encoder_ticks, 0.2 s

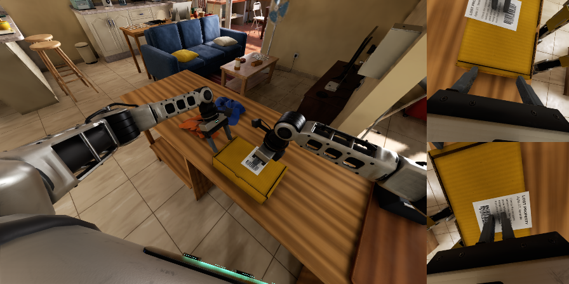R joints 60 31 -78 98 64 -78 2, 443 -74 889, 10 17 -98, 88 -47 1, 14. L joints 62 21 -70 58 94 -82 -90, 498 73 883, -25 -45 -86, -87 50 -1, 83. Torso joints 479. Base. Head 14 50. Camera 113 19 1348, 63 15 -76, 24 -97 0
2733,2402,1161,3160,2772,1157,2075,14,2748,2283,1256,2702,3116,1114,1022,83,479,0,0,2048,2206,2615

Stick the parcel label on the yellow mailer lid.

2727,2399,1158,3173,2768,1154,2090,14,2742,2277,1248,2693,3105,1122,1020,84,478,0,0,2048,2204,2614
